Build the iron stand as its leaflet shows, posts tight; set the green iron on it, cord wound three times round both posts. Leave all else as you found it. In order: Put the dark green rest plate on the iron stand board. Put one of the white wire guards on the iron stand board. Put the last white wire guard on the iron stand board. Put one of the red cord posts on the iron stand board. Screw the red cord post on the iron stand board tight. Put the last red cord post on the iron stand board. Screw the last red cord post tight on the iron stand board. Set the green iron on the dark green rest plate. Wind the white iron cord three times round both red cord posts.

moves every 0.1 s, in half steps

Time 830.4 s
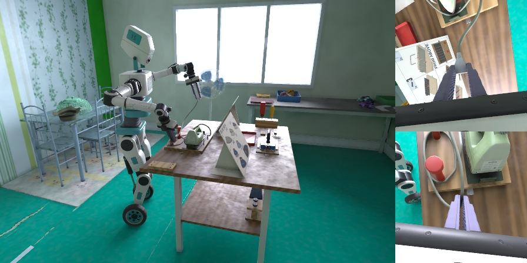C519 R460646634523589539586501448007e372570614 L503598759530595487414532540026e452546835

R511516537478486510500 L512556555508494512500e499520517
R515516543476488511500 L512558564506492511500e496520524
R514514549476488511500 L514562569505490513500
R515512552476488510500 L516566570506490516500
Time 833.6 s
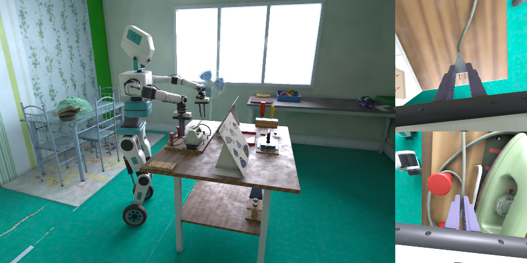C519 R472653681500600500596500472007e425564626 L514653816508600500406508534026e446571854

L471498492499502502500
L445498486500504504500
L424498479500506506500e479488530
L411498474500508506500e476490531
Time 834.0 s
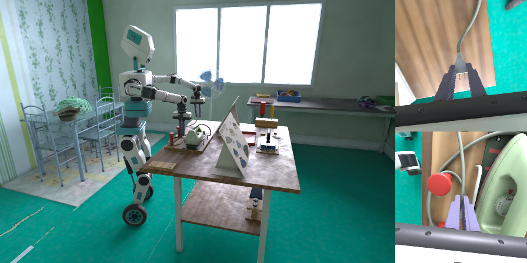C519 R472653681500600500596500472007e425564626 L503653812507600500407506537026e442570859

L407498469500510506500e478494527
L407498463500510504500e483492521
R499498502500500500500 L413498455499512502500
L418498442499516502500
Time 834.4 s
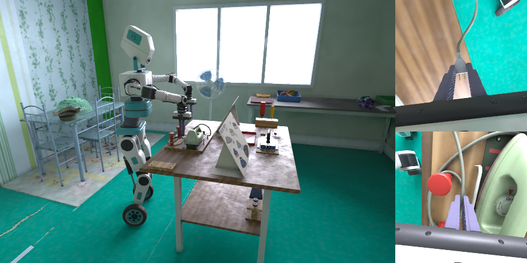C519 R472653681500600500596500472007e425564626 L483652804505600500410505544026e438568864

L423500431499518502500
R502500501 L432500419499520502500
L439500412499522502500
L443500409499524502500
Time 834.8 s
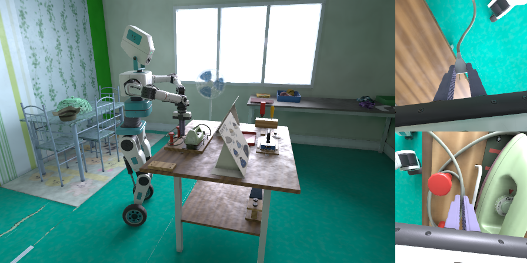C519 R472652681500600500596500473007e425564626 L466652784504600499419504559026e443569857

L445498408499524502500
L451498406497526501500e542500426
L456500403497528501500
L463502402500530500500
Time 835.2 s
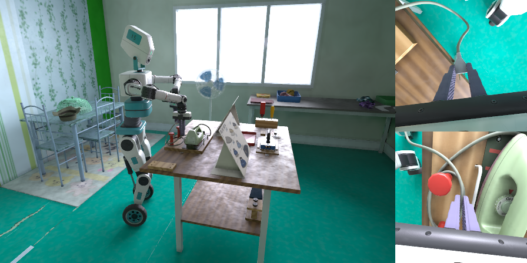C519 R472652681500600500596500473007e425564626 L456652763503600498433504574026e453570841

L469502403500530500500
L478500402500532500500
L485502402498534499500
L491502403498536499500
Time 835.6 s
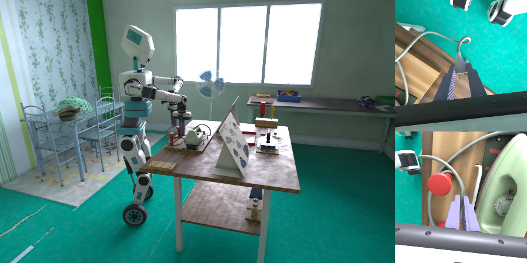C519 R472652681500600500596500473007e425564626 L451653741503600498454503589026e458572819

R501500503503500499511 L495502404498538499500
L496502407500536500500
R502498501 L497502414498532499500
R502488501500502500500 L498500436498524499500
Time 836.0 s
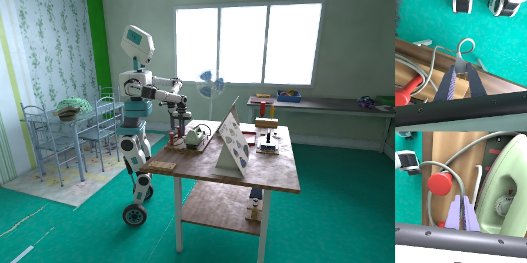C519 R472652681501600500596500473013e425564626 L450653722502600497478503598026e457573799

R502474501 L499500461498514499500
R499452502 L499500482498506499500
R500434500
R498424495
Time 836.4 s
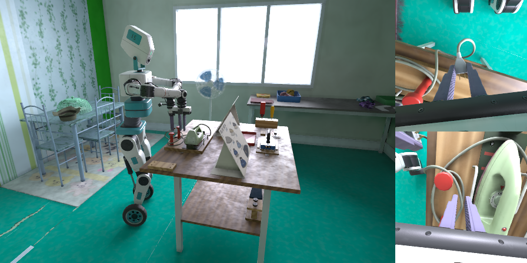C519 R472643681501600500596499472018e424561625 L450653718502600496483504598026e456574794

R492426488500500500516
R483438473
R473450456
R462464441
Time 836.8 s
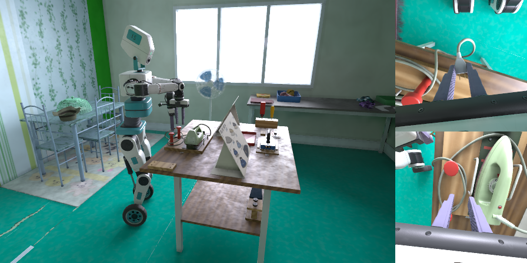C519 R467628674501600500596499472034e416558621 L450653718502600496483504598026e457574794

R456474429
R451478421
R444478416
R443476413
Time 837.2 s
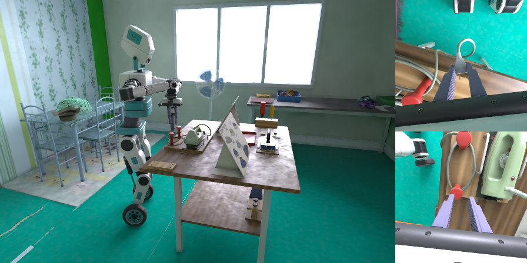C519 R456622656502600501596499472034e396563614 L450653718502600496483504598026e457574794

R445476414
R453478422
R459482433e443526502
R470488453e462524503
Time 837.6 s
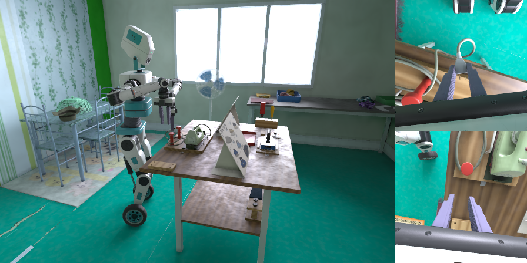C519 R446618640502600501596499472034e378569613 L450654718502600496483504598026e457574794

R482494471
R493498486499500502500
hold
hold
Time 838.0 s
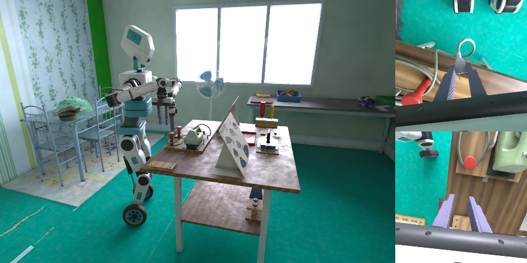C519 R444617637501600501596499472034e375571613 L450653718502600496483504598026e457574794

hold
hold
B500500498
B499500490
B498500479
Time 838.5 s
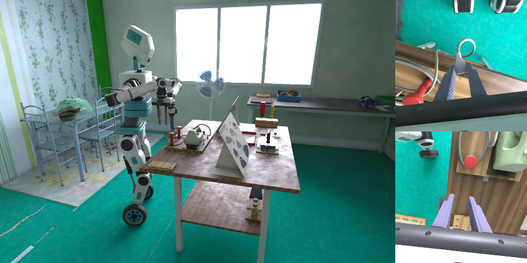C519 R443617637501600501596500471034e374571613 L450653718502600496484504599026e457574793

R498500499 B498500467
R496500498 B497500457
B496500448
L498500499 B495500440
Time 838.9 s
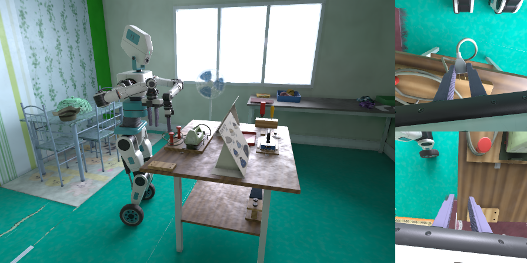C519 R426617628501600500591500459034e355571614 L443654708502600496496504600026e460574782

B495501434
R498500499 L499500497 B494501429
B494500425
B494500423
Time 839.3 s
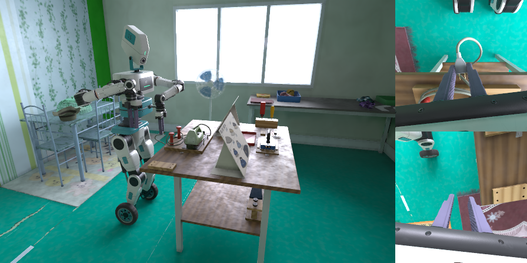C519 R396617619501600500580499440034e323571621 L430654693501600496518504598026e462574761

B494501423
B494501424
B495500428
B495500433
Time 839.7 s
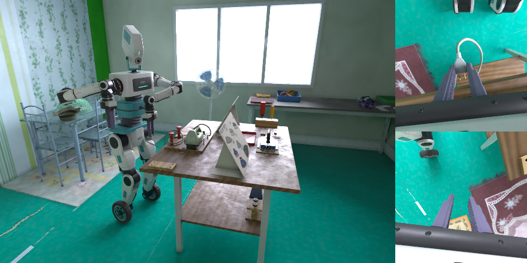C519 R362617617501600500564499423034e291571635 L412653681500600496540504591026e459574740

B495500439
B496500446
B497500455
R503500499 L502500501 B497500465
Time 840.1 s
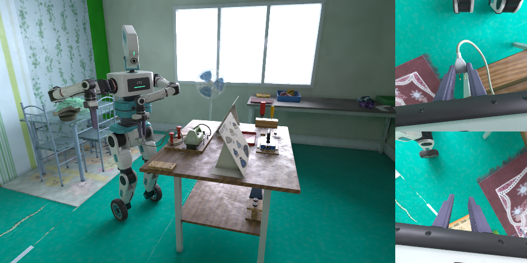C519 R340617620501600500552499414034e271571650 L399653675500600496554504584026e454574725

B498500475
R502500501 B499500486
R503500499 L502500501
hold
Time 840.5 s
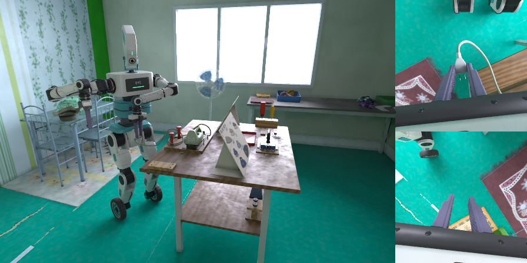C519 R331617622501600500546499411034e266571655 L393653673499600496559504580026e453574721

hold
hold
hold
L507500488500502500500
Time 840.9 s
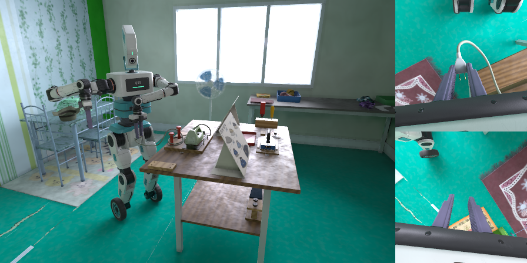C519 R331617622501600500546500411034e266571655 L394654673499600496559504580026e453574721

L515502474
L525504452497498501500
L534506434494494500500
L541506424494492500500
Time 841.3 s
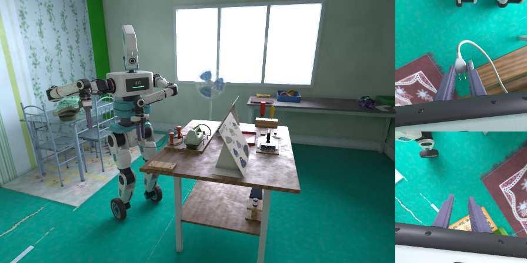C519 R331617622501600500546499411034e266571655 L400655661500600494558505582026e451574720

L542506420493490501500
L543506418487490501500
L544506416480490500500
L545506415476490501500
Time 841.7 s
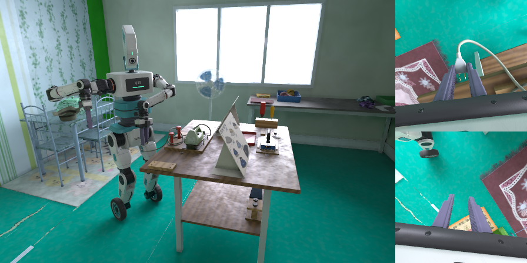C519 R331617622501600500546499411034e266571655 L410656643499599484551514585026e448576718

L545504415474490500500
L545504415472490499500
L543504412470488500500
L543504414467486501500
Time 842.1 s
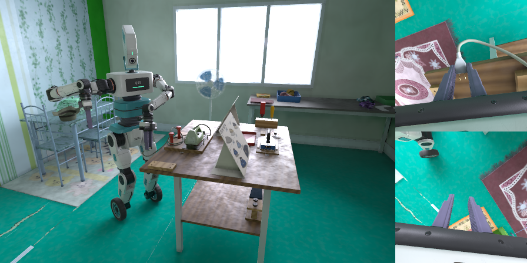C519 R331617622501600500546499411034e266571655 L420657624501593464544532584026e445579718

L540502419468488499500
L530500439476492501500
L519500460484494502500
L510500480491496501500
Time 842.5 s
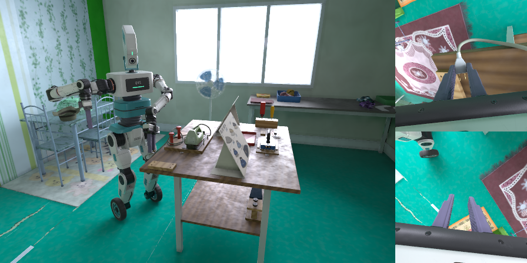C519 R331617622501600500546499411034e266571655 L426657613503587451538545581026e443582717

hold
hold
hold
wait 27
L512498496497492503500
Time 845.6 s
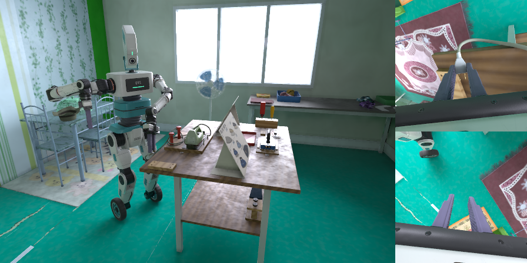C519 R331617622501600500546499411034e266571655 L426657613504587450538545581026e443582717

L528496495495484507500
L551492493495474511500
L568488492494464515500
L575486497493460517500
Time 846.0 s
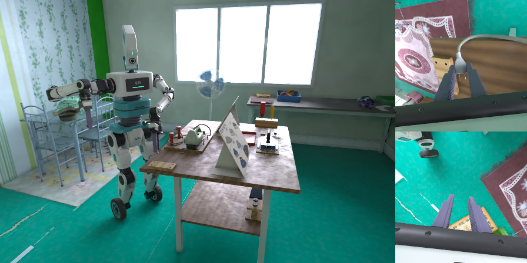C519 R331617622501600500546499411034e266571655 L434656612506586448523549584026e446582719

L578486505494460515500
L574484520498462514500
L564484538504462517500
L555486556511464515500
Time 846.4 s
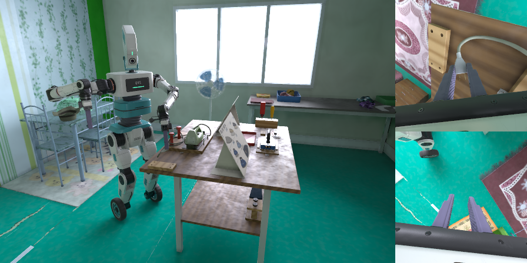C519 R331617622501600500546499411034e266571655 L452652616511586450486551585026e454580723

L543488568517468516500
L536488574519468517500
L534488575519468517500
L531490576520468515500
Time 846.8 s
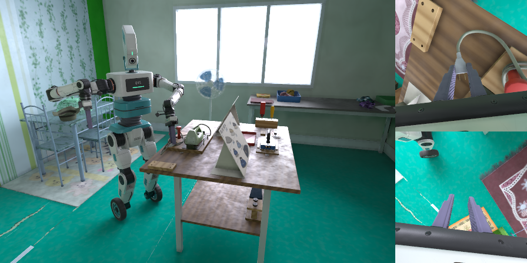C519 R331617622501600500546500411034e266571655 L461649632511592463459538583026e464576730

L529492575520466515500
L525496574518466514500
L524496573517468511500
L521498574517470511500
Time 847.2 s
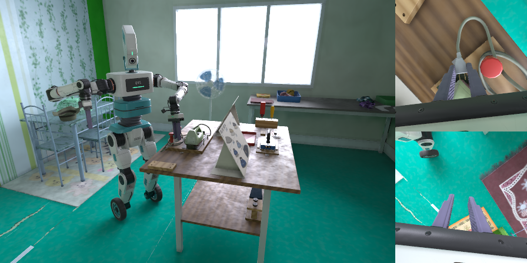C519 R331617622501600500546500411034e266571655 L466648648508597478435522573026e471574737

L520498571517470511500
L519500569516474509500
L516502565513480505500
L518502562509482504500
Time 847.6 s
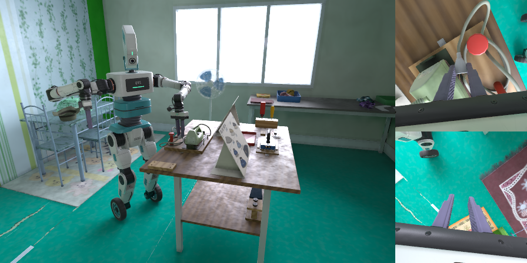C519 R331617622501600500546500411034e266571655 L470647663504599489420510560026e477573744

L518502562507484503500
L518502560504486502500
L521504563504484500500
L522504566506484500500
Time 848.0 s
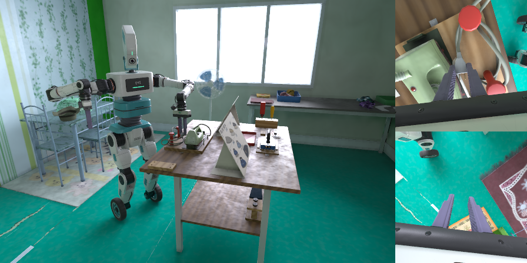C519 R331617621501600500546500411034e266571655 L473647674503600491415507551026e484573755

L519504564506486500500
L516506559506488500500
L514506554504490502500
L513504551504492502500
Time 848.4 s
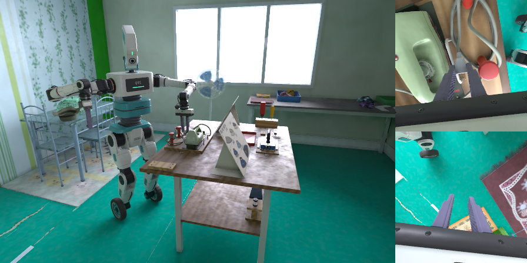C519 R331617621501600500546500411034e266571655 L478648689503600494409505541026e488573766

L511504550504492502500
L511504550504492502500
L510504548503492499500
L511504541503494499500
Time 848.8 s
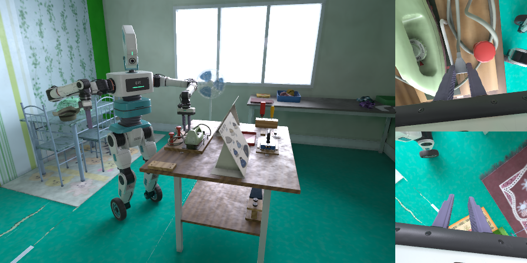C519 R331617621501600500546500411034e266571655 L480649699502600494406504535026e490573776

L511504535504496500500
L509504525
L507504514
hold
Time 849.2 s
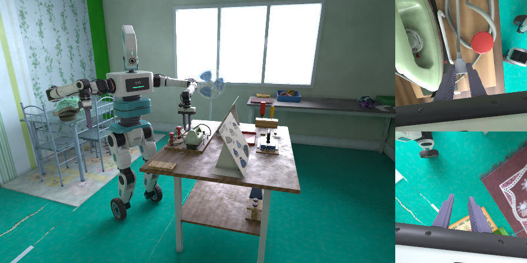C519 R331617621501600500546500411034e266571655 L480649702502600494406503533026e490573780

hold
L492508503
L480516500505498498500
L481526499
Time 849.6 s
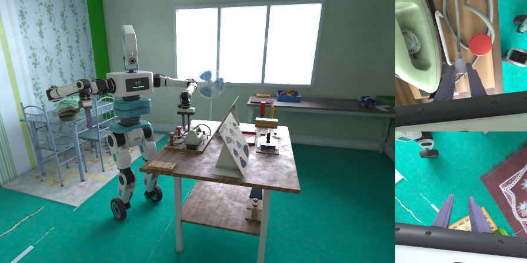C519 R331617622501600500546500411034e266571655 L478650702502600495405503532026e490573779

L487532499
L493532501
L497528501
L497520501
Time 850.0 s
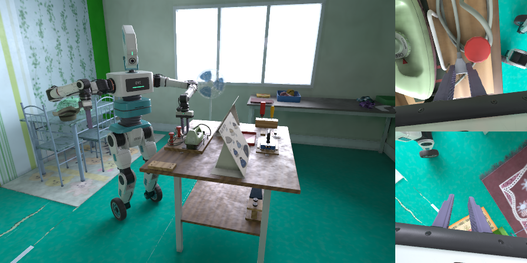C519 R331617622501600500546499411034e266571655 L476656702502600495405503532026e489576777

hold
L500504500
hold
L500502500503502499510
L500502500503502499509
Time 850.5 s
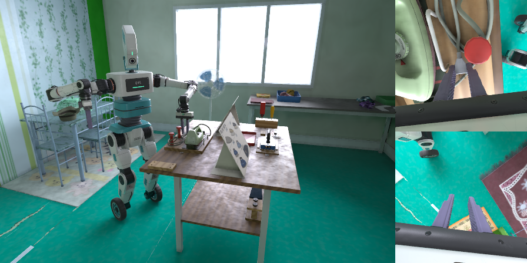C519 R331617622501600500546499411034e266571655 L476657702502600495405503532026e489577777

hold
hold
hold
hold
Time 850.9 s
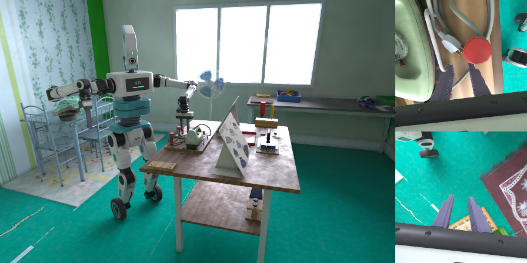C519 R331617622501600500546499411034e266571655 L476658702502600497406503533035e489577777

hold
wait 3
L500498500
L500488500
L500474500
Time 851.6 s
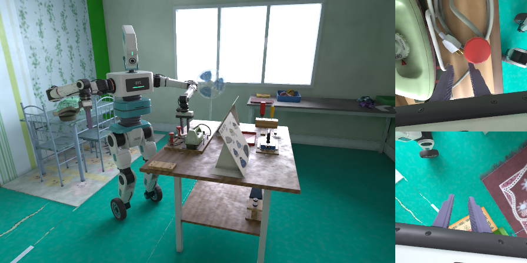C519 R331617622501600500546499411034e266571655 L476656702503600497406504533035e489576777

L500458500
L499446497
L501440498
L498440499
